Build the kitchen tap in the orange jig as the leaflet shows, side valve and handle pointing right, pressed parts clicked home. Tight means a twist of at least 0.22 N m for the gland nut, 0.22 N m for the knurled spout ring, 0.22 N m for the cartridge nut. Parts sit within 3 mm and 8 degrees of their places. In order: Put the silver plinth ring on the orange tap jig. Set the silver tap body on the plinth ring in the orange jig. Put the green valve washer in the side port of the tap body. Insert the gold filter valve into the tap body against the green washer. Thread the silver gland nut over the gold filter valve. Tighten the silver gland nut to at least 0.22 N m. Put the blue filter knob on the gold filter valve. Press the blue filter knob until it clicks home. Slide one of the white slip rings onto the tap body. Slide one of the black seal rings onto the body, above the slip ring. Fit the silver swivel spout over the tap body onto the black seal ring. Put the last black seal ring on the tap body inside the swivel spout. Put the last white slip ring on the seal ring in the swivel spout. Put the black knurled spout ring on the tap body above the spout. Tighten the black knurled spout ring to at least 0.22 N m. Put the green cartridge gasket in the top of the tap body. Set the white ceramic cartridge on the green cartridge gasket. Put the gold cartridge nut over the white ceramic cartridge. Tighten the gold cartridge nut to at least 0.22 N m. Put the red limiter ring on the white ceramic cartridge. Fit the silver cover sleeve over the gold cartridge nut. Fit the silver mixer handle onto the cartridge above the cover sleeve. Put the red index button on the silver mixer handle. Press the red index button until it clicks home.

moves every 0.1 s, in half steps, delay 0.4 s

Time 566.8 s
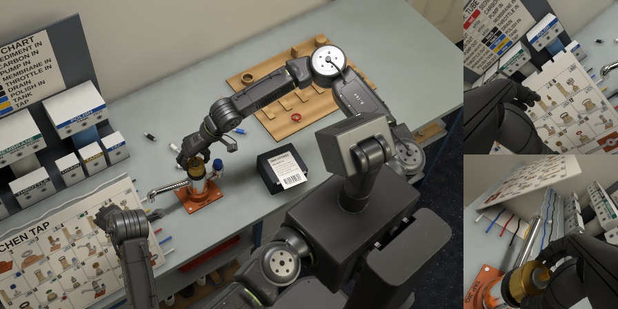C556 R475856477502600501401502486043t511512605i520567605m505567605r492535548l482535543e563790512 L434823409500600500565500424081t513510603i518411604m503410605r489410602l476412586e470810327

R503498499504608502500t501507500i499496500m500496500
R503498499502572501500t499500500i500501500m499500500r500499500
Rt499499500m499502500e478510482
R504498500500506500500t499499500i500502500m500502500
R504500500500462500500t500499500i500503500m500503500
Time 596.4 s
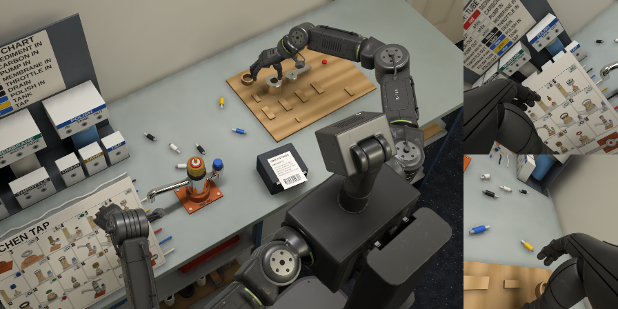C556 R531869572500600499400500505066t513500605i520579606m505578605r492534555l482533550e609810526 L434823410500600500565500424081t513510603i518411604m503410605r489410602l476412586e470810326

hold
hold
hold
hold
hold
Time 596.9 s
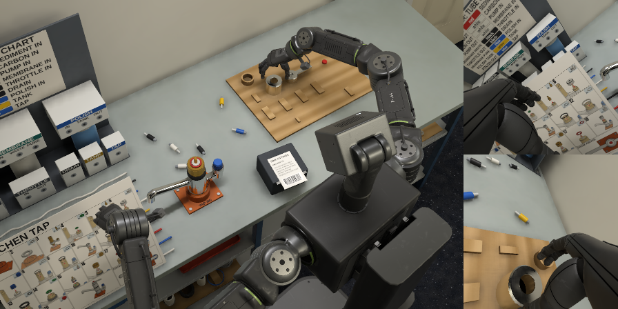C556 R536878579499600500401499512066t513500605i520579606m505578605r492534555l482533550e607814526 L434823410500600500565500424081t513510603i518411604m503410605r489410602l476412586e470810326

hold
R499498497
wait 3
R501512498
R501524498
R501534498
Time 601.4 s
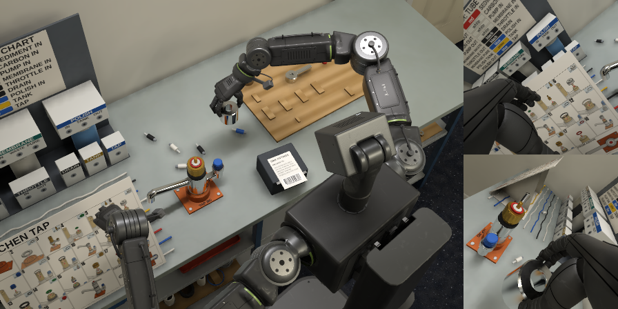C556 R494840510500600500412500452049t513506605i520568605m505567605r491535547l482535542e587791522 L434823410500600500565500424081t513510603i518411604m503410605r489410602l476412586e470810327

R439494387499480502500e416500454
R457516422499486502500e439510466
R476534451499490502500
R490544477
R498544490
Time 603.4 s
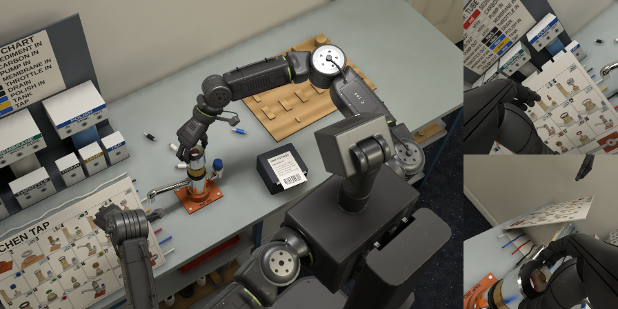C556 R475842477500600500427500432049t513506605i520568605m505567605r491535547l482535542e562791511 L434823410500600500565500424081t513510603i518411604m503410605r489410602l476412586e470810327

R504514500
R504514500
R504514500
R503516499
R503516499
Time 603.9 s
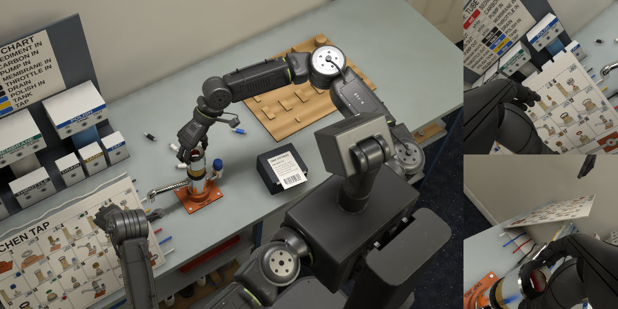C556 R475844477500600500427500432049t513506605i520568605m505567605r491535547l482535542e562793512 L434823410500600500565500424081t513510603i518411604m503410605r489410602l476412586e470810327

R504516502
R504514502
R504514500t502519498m500490498r500501500
R504516500
R504516500e495502497
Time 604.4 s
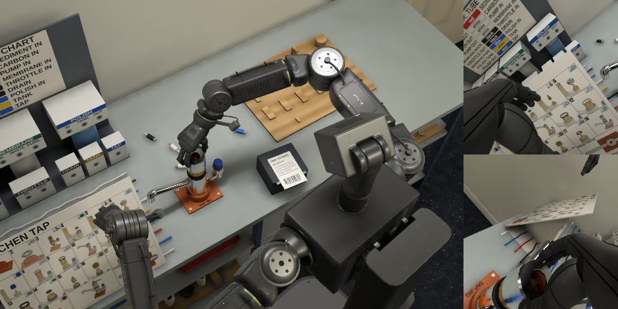C556 R475847477500600500427500432049t512506605i520568605m505568605r491535547l482535542e562795512 L434823410500600500565500424081t513510603i518411604m503410605r489410602l476412586e470810327

R504516502
R504514500
R504514500
R504512500
hold
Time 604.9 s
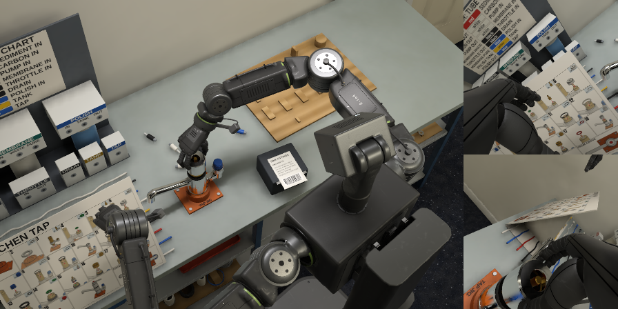C556 R475850477500600500427500432049t513507605i520568605m505568605r491536547l482535542e562796512 L434823410500600500565500424081t513510603i518411604m503410605r489410602l476412586e470810327

R504504502
hold
hold
R504500500
hold
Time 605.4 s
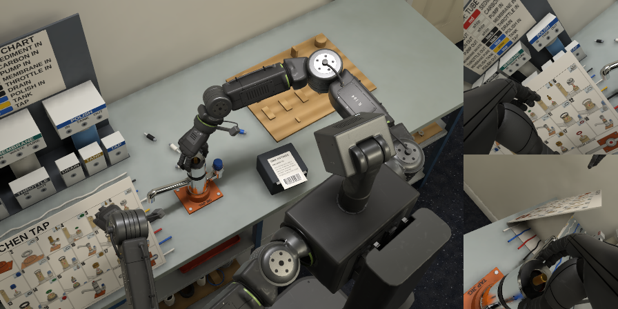C556 R475853477500600500427500432049t513507605i520568605m505568605r491536547l482535542e562796512 L434823410500600500565500424081t513510603i518411604m503410605r489410602l476412586e470810327

Rt501526496i499487498m499487496l500500501
Rt503539490i498480496m499480494
Rt503542488i498479496m500479493
Rt503543487i498477495m500478493
R504502502t503542487
R504506500
R504510500
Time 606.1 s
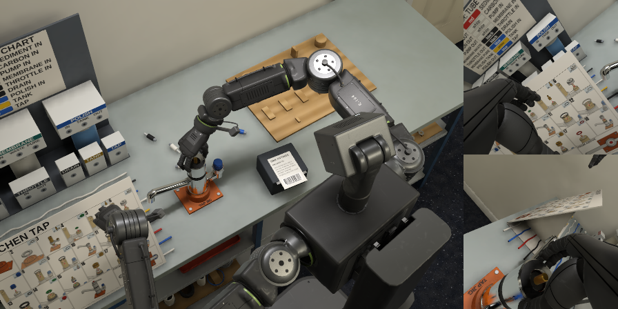C556 R475853477500600500427500432048t513508605i520568605m505567605r491536547l481535543e562797512 L434823410500600500565500424081t513510603i518411604m503410605r489410602l476412586e470810327

R504514500
R504518500
R502522501
R502526501
R504530502
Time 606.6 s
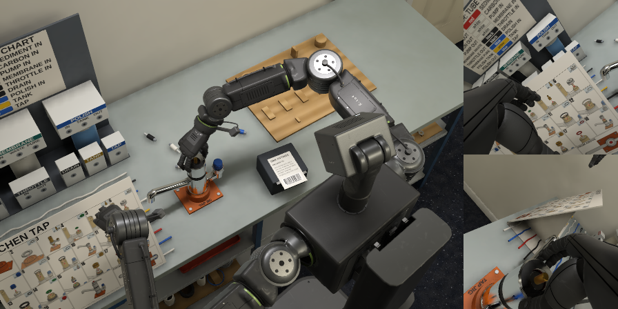C556 R475853477499600500427500432047t513508605i520568605m505567605r491536547l481535543e562797512 L434823409500600500565500424081t513510603i518411604m503410605r489410602l476412586e470810327

R504532502
hold
hold
hold
R505522503
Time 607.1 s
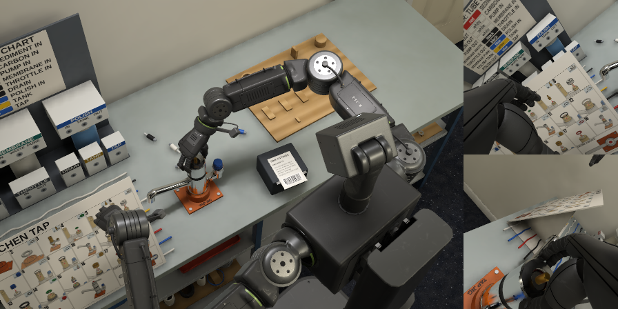C556 R475854477499600500426499432047t512507604i520567605m505567605r491536547l481535543e561798512 L434823409500600500565500424081t513510603i518411604m503410605r489410602l476412586e470809327

R505516503
R505512503
R505508503t503533492i499483497m500484496
R505506503t501512499i500494499m500494499
Rt500499500i500501500m500500501
Rt500499500m500501500
R504504500t500498500i499501500m500501500
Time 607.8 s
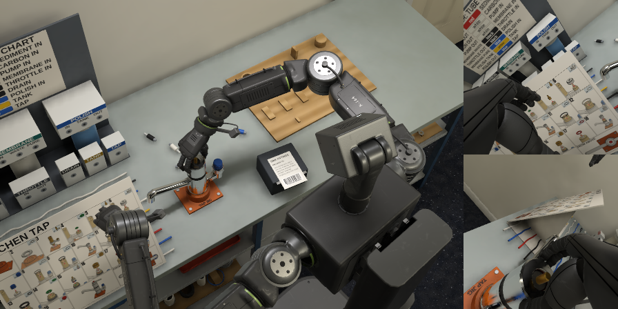C556 R475854477499600500426499432047t512507604i520567605m505567604r491536547l481535543e561798512 L434823409500600500565500424081t513510603i518411604m503410605r489410602l476412586e470809327

Rt500498500i499501500m500501500
Rt500494500i500504500m500504500r500499501l500499501
Rt500492500i500511500m500511500r500499504
Rt500495500i500509500m501511500l500499503
Rt500499500i500504500m501505500l501498505
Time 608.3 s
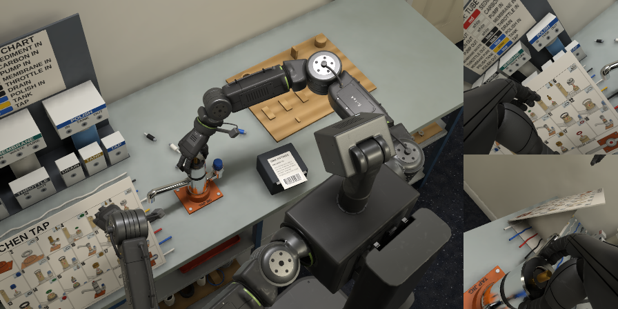C556 R475855477500600500427500432053t512505604i520571605m504570605r491536547l481535543e561798512 L434823410500600500565500424081t513510603i518411604m503410605r489410602l476412586e470810327

Ri500499500m501500500r500498503l501499504
R503496499t500502500r500498503
R504484500r500499503l500500501
R504466500l500500501
R504448500e502472496
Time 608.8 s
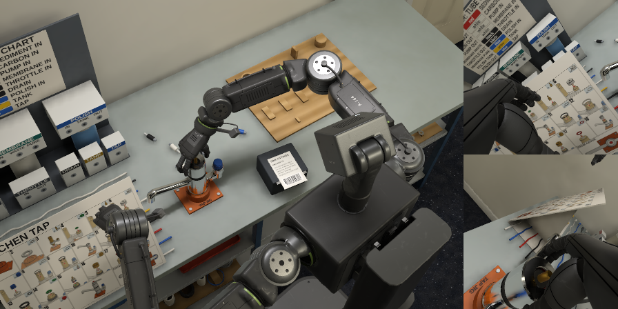C556 R475855477500600500427500432069t512498604i520580605m505580605r491535551l482533547e561798512 L434823410500600500565500424081t513510603i518411604m503410605r489410602l476412586e470810327

R505438503t500503500i500496500m500497500l501500501e505464496
R514438516500504500500t500506500i500494500m500495500r500500501e516468504
R528448537500510500500m500495500e535474516
R551466571500518500500t500505500e562482532
R572484600500526500500t501516499i499492500m500492499r500501498l500500499e586486542
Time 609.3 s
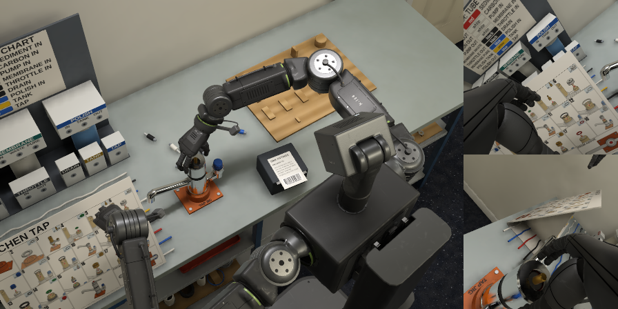C556 R475850477500600500427500432066t512500604i520579605m506579605r491533555l482533549e562794512 L434823410500600500565500424081t513510603i518411604m503410605r489410602l476412586e470810327

R588502626500532500500t500501500i500499500m500499500r500501500l500499500e609494547
R598516641500538500500t500496500e617500544
R603526645498542499500r500500501l500500501e619510539
R604532648498544499500e619510530
R605536649500546500500t500499500
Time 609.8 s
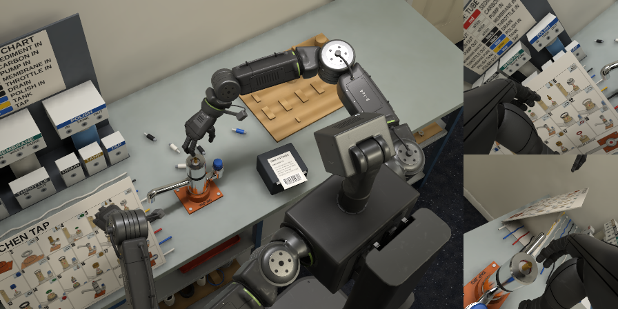C556 R482842489500600501420500440045t513513604i519569605m506570604r491534555l482533550e575790518 L434823410500600500565500424081t513510603i518411604m503410605r489410602l476412586e470810327

R605540649501548498500
R604542648501550498500
R605546646501550498500e588522505
R604550648501550498500e576522501
R604550648500550500500
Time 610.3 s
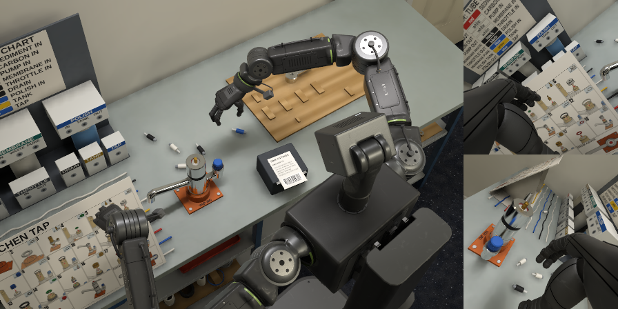C556 R502848517499600500406499465054t513506604i520572605m506573605r492534556l482533550e599793524 L434823410500600500565500424081t513510603i518411604m503410605r489410602l476412586e470810326

R603554645500550500500
R603556645501548498500
R601560644501548498500e530536499
R601564644503546499500e519532498
R598568641503544499500
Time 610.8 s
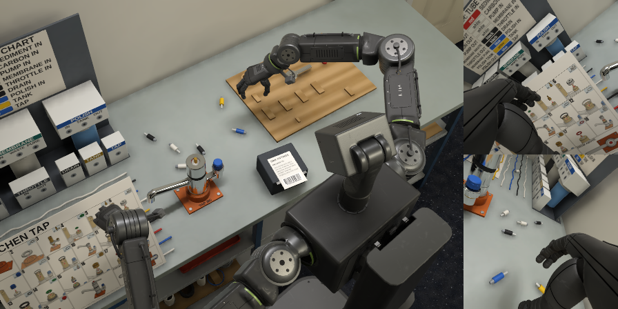C556 R521857546499600499400499498054t513506604i520572605m506573605r492534556l482533550e614798525 L434823410500600500565500424081t513510603i518411604m503410605r489410602l476412586e470810326

R593574634503540499500
R582576616503536499500
R566576595503530499500
R544568563503522499500
R526556536
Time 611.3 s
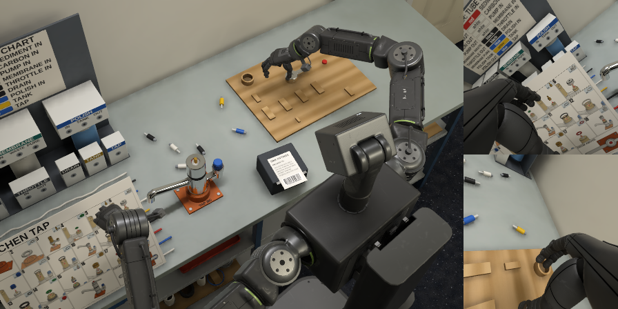C556 R541869575500600499404500529054t513506604i520572605m506573605r492534556l482533550e618806525 L434823410500600500565500424081t513510603i518411604m503410605r489410602l476412586e470810327

R512538515502508501500
R504520505
hold
hold
hold
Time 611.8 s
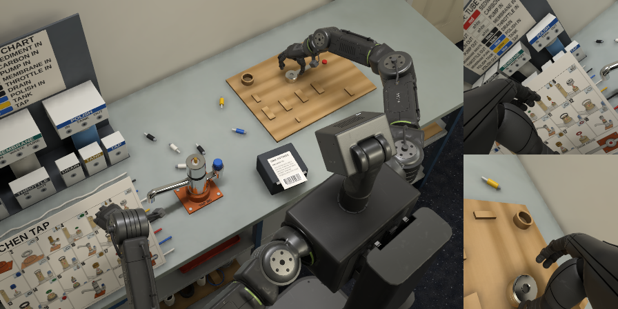C556 R551883590500600499410500545054t513506604i520572605m506573605r492534556l482533550e614815525 L434823410500600500565500424081t513510603i518411604m503410605r489410602l476412586e470810327

hold
hold
R499498497
R497498496
hold
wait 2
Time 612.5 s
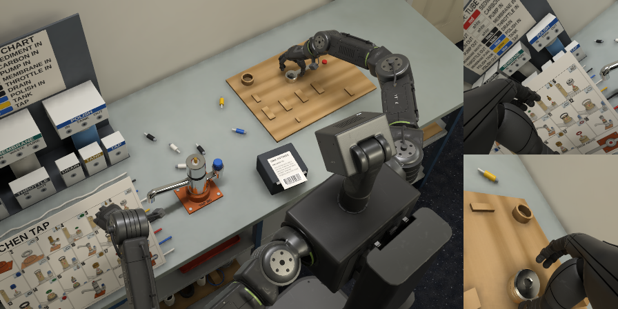C556 R552885591500600500411500546054t513506604i520572605m506573605r492534556l482533550e614816525 L434823410500600500565500424081t513510603i518411604m503410605r489410602l476412586e470810327

hold
R501510498
R501524498
R501532498
R503534499t500503500i500497500m500497500
R503526499t500506500i500494500m500495500
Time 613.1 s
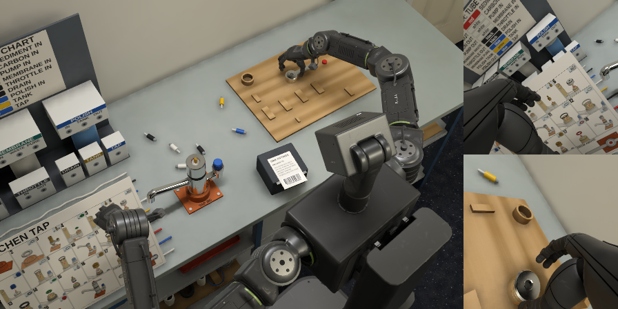C556 R551885590500600500411500546054t513506604i520572605m506573605r492534556l482533550e614816525 L434823410500600500565500424081t513510603i518411604m503410605r489410602l476412586e470810327

R503516499
Rt500505500i500495500m500495500
Rt500504500i500495500m500495500
Rt500499500i500495500m500495500
Ri500495500m500495500
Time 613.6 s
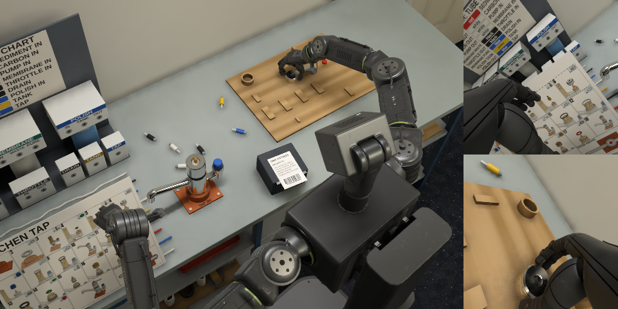C556 R551891591500600500411500546045t513511604i520567605m506569605r492534556l482533550e612819525 L434823410500600500565500424081t513510603i518411604m503410605r489410602l476412586e470810327

Ri500501500m500496500
Ri500501500m500495500
Rt500504500i500498500m500499500
Rt501513499i499493499m500495499r500500498l500500498
Rt501515498i499492499m500495498l501500498
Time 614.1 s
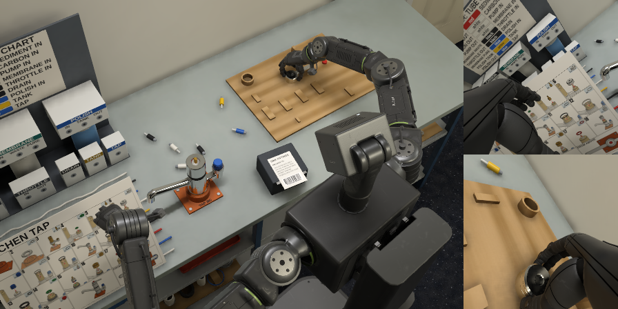C556 R551891591500600500411500546040t512510604i520563605m506562605r492534556l482533550e612820525 L434823410500600500565500424081t513510603i518411604m503410605r489410602l476412586e470810327

Rt501515498m499493498r500500497l501500498
Rt501516497i499492498m499492497l501501498
Rr500500498l501500498
R501496498t501518497i499490498m500491497r500500498l500500498
R500482496r500500498l500500498e501482503
R497466492
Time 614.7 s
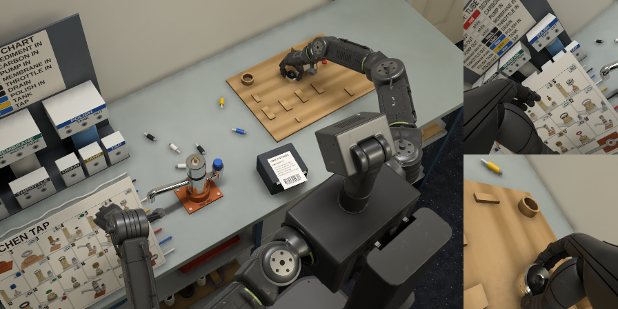C556 R551891591500600500411500546036t513513604i520561605m505561605r492534553l482533548e612820525 L434823410500600500565500424081t513510603i518411604m503410605r489410602l476412586e470810327

R484442474m500491498r500500498l500500498
R471426451r500500498
R449414420t501519496r500501498l500501498
R432412395t501522496i499489498m500490497
R418414375t501524494i499488497m500489496r500501499e518434496
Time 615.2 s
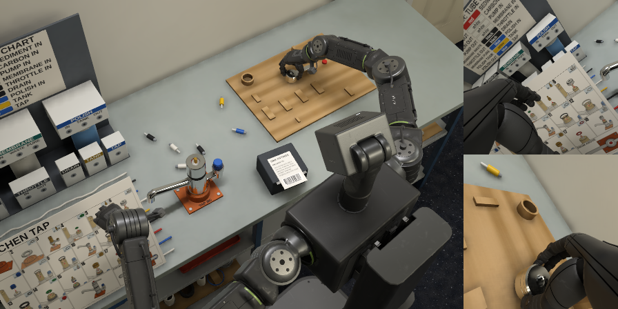C556 R550887590500600500411500546035t513513605i520561605m505560605r492534550l482533545e613816525 L434823410500600500565500424081t513510603i518411604m503410605r489410602l476412586e470810326

R412420365t502525494m500488496r500501499l500501499e507442495
R407426357i498488497e490452497
R405430357500500500500e471450499
R404434354e455452499
R403438353e442452499
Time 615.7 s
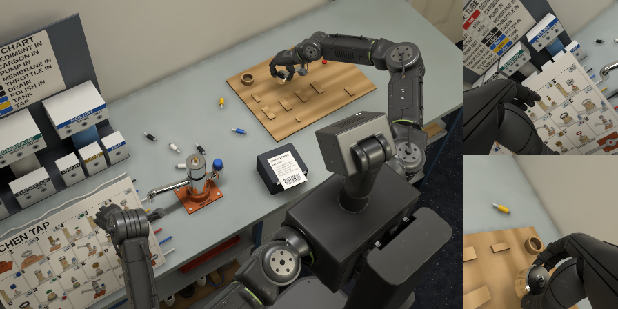C556 R538871571500600500411500546035t512513604i520560605m505560605r492535548l482535543e619802525 L434823410500600500565500424081t513510603i518411604m503410605r489410602l476412586e470810327

R404440351e431458498
R403444353e417458495
R405446352e406456490
R403448353e394456483
R403450351e387458475
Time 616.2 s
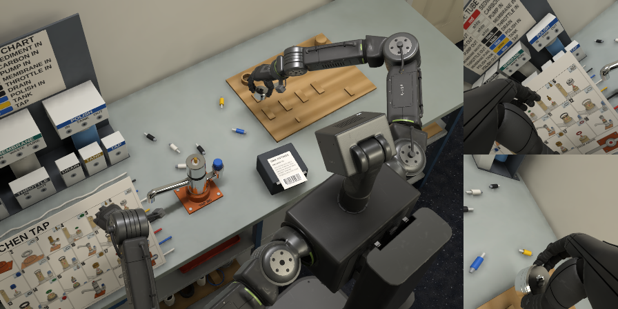C556 R518859543500600501411500546035t512513605i520560605m505560605r492536547l482535543e611792524 L434823410500600500565500424081t513510603i518411604m503410605r489410602l476412586e470810327

R403452351499502502500e380460467
R403454351e376460456
R405456352
R408460356
R411464362
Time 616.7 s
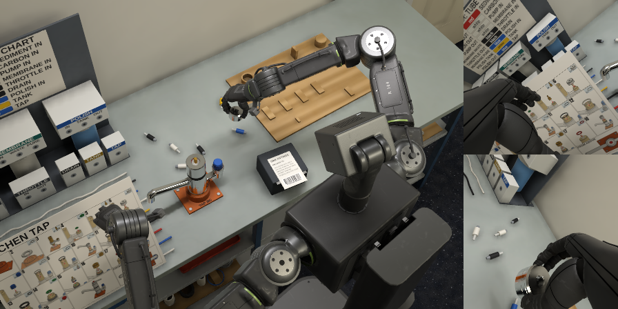C556 R499849514500600500411500546035t512513605i520560605m505560605r492536547l482535543e591784521 L434823410500600500565500424081t513510603i518411604m503410605r489410602l476412586e470810327

R425472380e397484433
R439482401
R457494431
R476504456
R489506478
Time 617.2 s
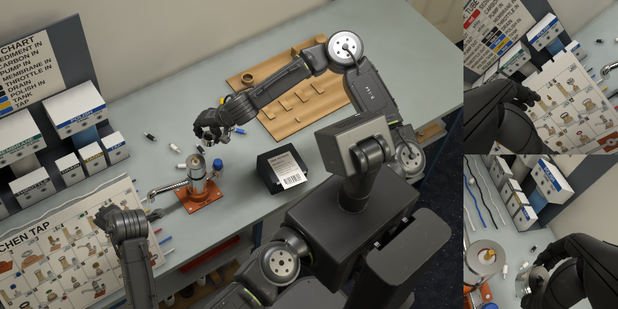C556 R480842487500600500412500547035t512513605i520560605m505560605r492536547l482535543e567778510 L434823410500600500565500424081t513510603i518411604m503410605r489410602l476412586e470810327

R498504490500500500500
hold
hold
R503498499
hold
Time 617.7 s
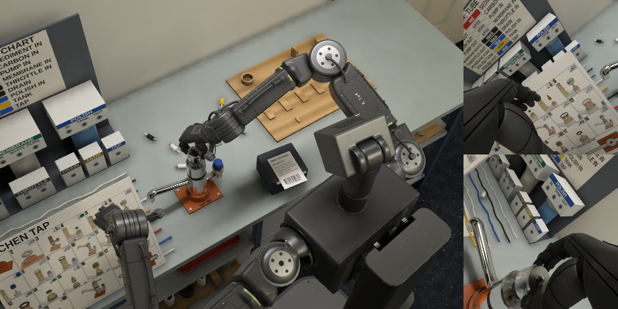C556 R474842477500600500412500547035t512513605i520560605m505560605r492536547l482535543e559778504 L434823410500600500565500424081t513510603i518411604m503410605r489410602l476412586e470810327

hold
hold
R504498500
R506498501
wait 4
R503500499504500497500
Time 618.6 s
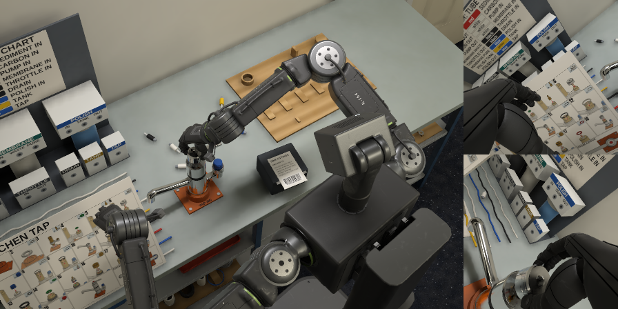C556 R474842477500600500412500547035t512513605i520560605m505560605r492536547l482535543e559778504 L434823410500600500565500424081t513510603i518411604m503410605r489410602l476412586e470810327

R501504498508500493500
R499508497512500490500t501525494r499501499
R499510497
R501512498
R503514499
R504514500
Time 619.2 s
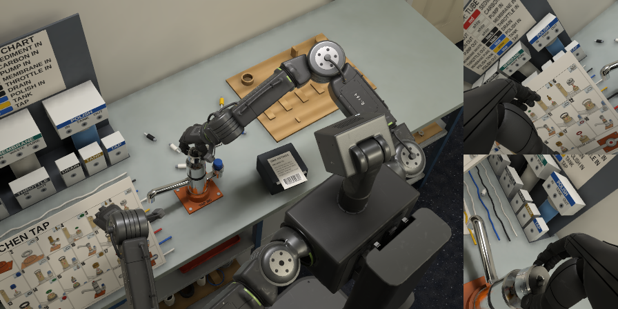C556 R474843478503600503412501547035t512513605i520560605m505560605r492536547l482535543e558778503 L434823410500600500565500424081t513510603i518411604m503410605r489410602l476412586e470810327

R503514499
R503514499
hold
R503504499
hold
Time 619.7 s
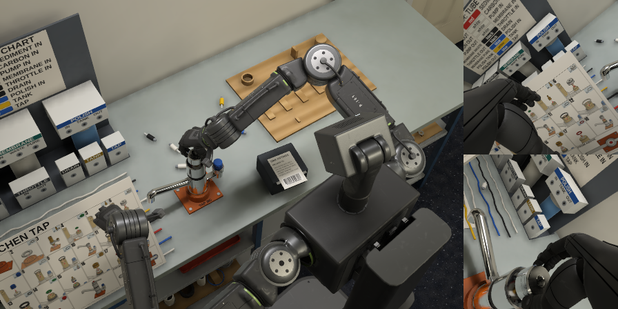C556 R474846477505600506412501547035t512513605i520560605m505560605r491536547l482535542e556779502 L434823410500600500565500424081t513510603i518411604m503410605r489410602l476412586e470810327

hold
Rt503530492i498486497m500486495
R503500499t505539485i498481494m500481492
Rt505541484i498480493
R503502499t506542483i498478493m499478491
R503504499
R503508499
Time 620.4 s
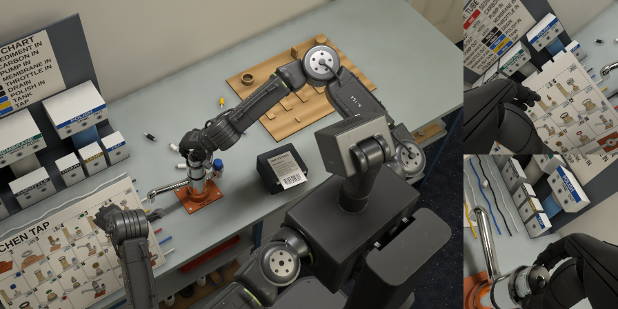C556 R474847477505600505412502547034t511513604i520560605m506560605r491536547l482535542e556780502 L434823410500600500565500424081t513510603i518411604m503410605r489410602l476412586e470810327

R503512499
R503516499
R502520501
R502522501
R502526501e493506496
R502528501e493506496
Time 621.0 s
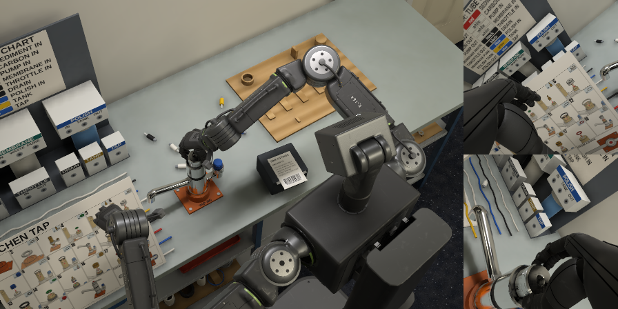C556 R474847477505600505412502547033t511514604i522559606m506560605r491536547l482535542e555780502 L434823410500600500565500424081t513510603i518411604m503410605r489410602l476412586e470810327

R503530499501498498500e492510498
R503532499e491516500
Re493516501
R503530499
hold
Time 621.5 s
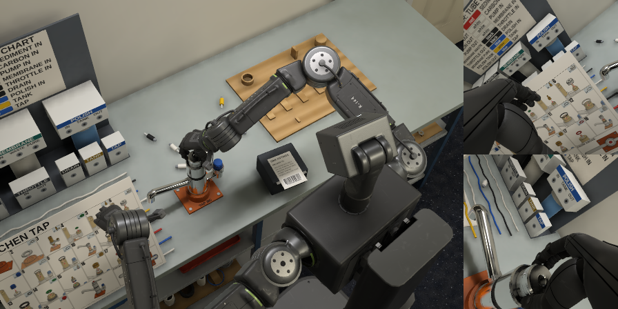C556 R474848477504600506412501548033t512513604i522558605m506560605r491536547l482535542e555780501 L434822409500600500565500424081t513510603i518411604m503410605r489410602l476412586e470809327

hold
hold
hold
R504520500
R504514500
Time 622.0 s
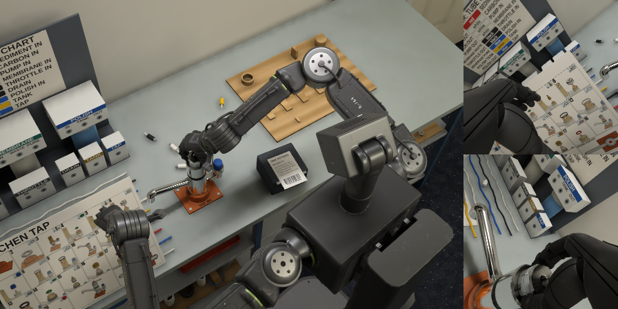C556 R474849477504600507412500547033t513513604i522557605m506559604r491536547l482535542e555781501 L434823409500600500565500424081t513510603i518411604m503410605r489410602l476412586e470810327

R504508500
R504504500t503534489i497485495m499485495
R504502500t501512498i499495499m500495499
R504502500498500499500t500499500i500501500m500501500
Rt500499500i500501500
Rt500499500i500502500m500502500
Rt500499500i500502500m500502500
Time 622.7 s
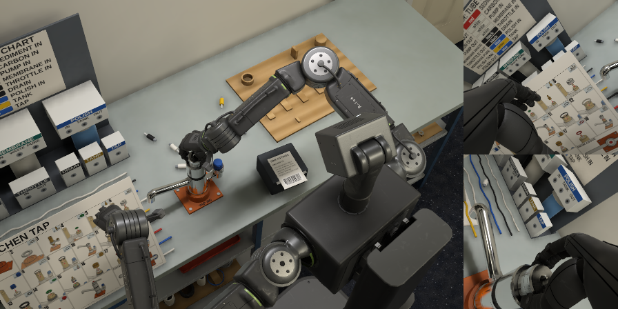C556 R474849477504600506412501547033t513513605i522558605m505559604r491536547l482535542e555781502 L434823410500600500565500424081t513510603i518411604m503410605r489410602l476412586e470810327

Rt500497500i500507500m500505500r500499501l500500501
R503498499t500494500i499512500m500511501l501498502
Rt500496500m500509501r500498505l500499503
Ri498505500r500499503l501499505
Rt500501500r500499503l500499504
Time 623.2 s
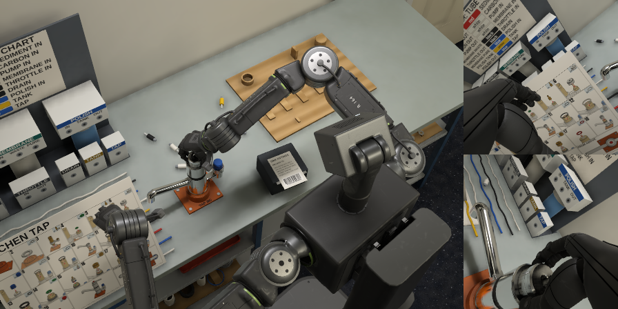C556 R474849477505600506412502547041t513509604i522562605m506563604r491536547l481535543e555781502 L434823410500600500565500424081t513510603i518411604m503410605r489410602l476412586e470810327

R503496499i499500500r500500504l500500503
R503482499
R504466500t500503500i500497500m500497500r500500503l501500502
R506452505t500509500i500491500m500492500
R511446514500502500500t500512500i500488500m500488500e520472501
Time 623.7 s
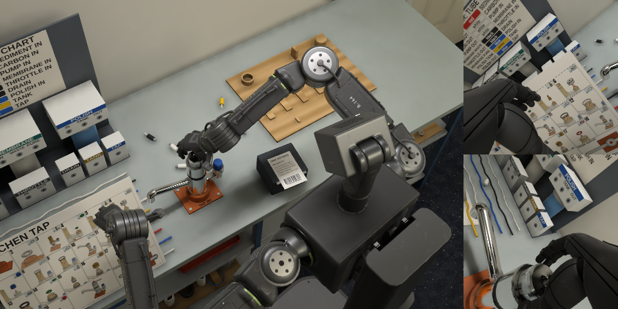C556 R474849477505600506412502547053t513506604i520572605m506572605r491534552l482533548e555781502 L434823410500600500565500424081t513510603i518411604m503410605r489410602l476412586e470810327

R524454541500506500500t500505500i500498500m500498500e533474515
R538464571500510500500t501518497i499492499m499492498r500500499l500500499e551480531
R558482606499514502500t503531490i499485496m499485495r500500497l500500498e573494551
R574498631499516502500t499500500i500497500m500497500r500500501l500500501e590506562
R587510646499520502500l500500501e600512563
